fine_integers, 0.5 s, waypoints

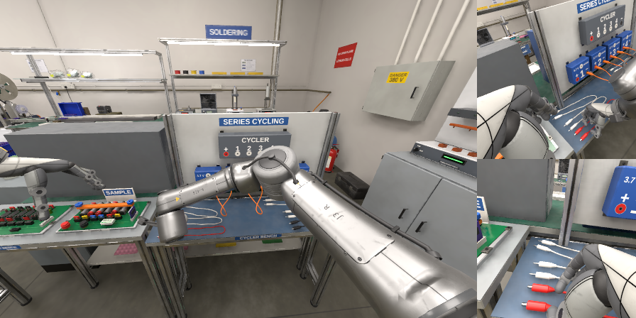R 613 240 793, 10 45 -89, 98 -21 0, 10, tips 17 32 122, 18 69 124, 7 47 80, -11 43 71. L 512 401 1059, -12 -32 -94, -94 34 1, 104, tips 9 10 133, 25 -112 135, 6 -113 135, -11 -113 131. Base. Camera 146 -4 1340, 90 -7 -44, -8 -100 0
61291,24029,79276,-21730,-17522,-5336,989,1668,3216,12185,1793,6941,12353,719,4708,7987,-1062,4323,7108,51243,40074,105942,16320,-23228,2813,10370,875,1002,13306,2488,-11243,13485,649,-11261,13530,-1133,-11327,13128,0,0,0

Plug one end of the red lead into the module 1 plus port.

61136,26095,76766,-21845,-17257,-5455,884,1618,3269,12194,1772,6930,12351,715,4718,8008,-1067,4330,7078,51258,40082,105937,16317,-23227,2815,10370,875,1001,13306,2488,-11244,13485,649,-11261,13530,-1133,-11328,13128,7,0,1
